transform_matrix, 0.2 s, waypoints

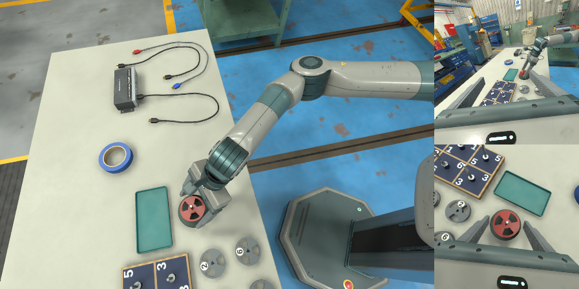R 669 257 47, 28 38 -88, 81 -58 0, 98. L 411 552 303, 84 -47 -28, -50 -87 -3, 128. Camera 530 339 710, 21 -41 -89, -91 -41 -3
right matrix: 0.511 0.814 0.275 0.669 0.719 -0.581 0.382 0.257 0.471 0.002 -0.882 0.047; gripper: 0.098
left matrix: 0.230 -0.498 0.836 0.411 -0.167 -0.867 -0.470 0.552 0.959 -0.032 -0.282 0.303; gripper: 0.128

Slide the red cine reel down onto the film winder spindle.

right matrix: 0.511 0.814 0.276 0.668 0.719 -0.580 0.383 0.257 0.472 0.003 -0.882 0.052
left matrix: 0.228 -0.498 0.837 0.410 -0.168 -0.867 -0.470 0.551 0.959 -0.034 -0.282 0.303
